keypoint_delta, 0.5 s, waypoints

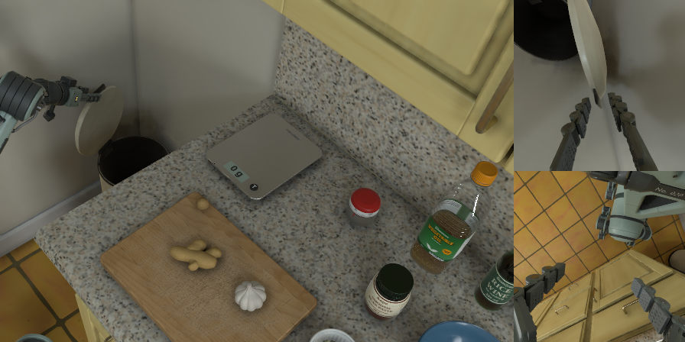R -306 940 249, 0 100 0, 3 0 100, 116. L -384 1237 1306, 32 63 71, -89 -4 44, 36. Camera 1860, 8 76 64, 99 -11 0

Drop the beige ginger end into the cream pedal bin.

R500500500 L544354388516524474492541446
